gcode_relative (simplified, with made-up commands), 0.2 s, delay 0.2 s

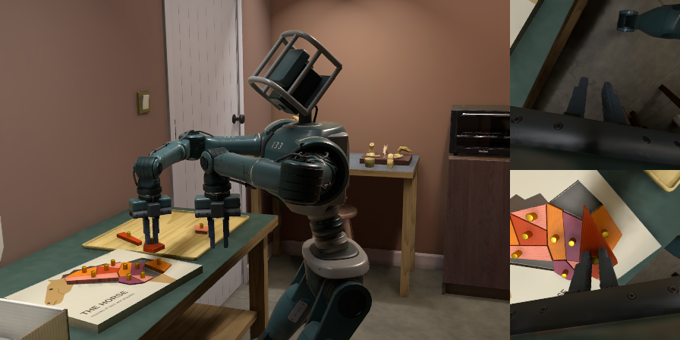R 487 49 110, 1 -1 -100, -94 -34 -1, 12. L 303 265 161, -1 0 -100, -100 8 1, 22. Base. Camera 364 1623 616, -11 -97 -20, -99 12 -2

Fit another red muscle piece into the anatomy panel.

T1 G91 G1 X0.0 Y0.0 Z0.0 A0.0 B0.0 C0.0 S0.0
M100 (base) 1.0 0.7 0.2
